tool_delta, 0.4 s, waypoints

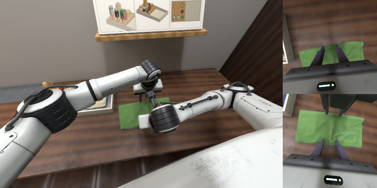R 45 478 239, -6 91 42, 99 -1 16, 46. L 23 469 371, -4 97 25, 99 0 15, 47. Base. Head -19 49. Camera 1305, 0 75 66, 100 0 0

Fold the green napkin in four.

R497499504500500501500 L495500513 B500500500 E501500
